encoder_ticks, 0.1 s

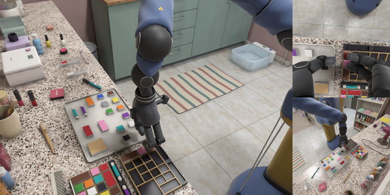R joints -36 125 25 123 -62 14 69, 602 -449 43, 0 0 -100, 25 97 0, 26, tips 0 -25 159, 15 24 161, -15 24 160. Torso joints 537. Base. Camera 967 -55 667, -53 -56 -64, -73 68 0
1634,3468,2334,3448,1348,2206,2835,26,0,-25,159,15,24,161,-15,24,160,537,0,0,2048

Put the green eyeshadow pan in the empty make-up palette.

1675,3428,2303,3419,1310,2218,2764,26,0,-25,159,15,23,160,-15,23,160,537,0,0,2048
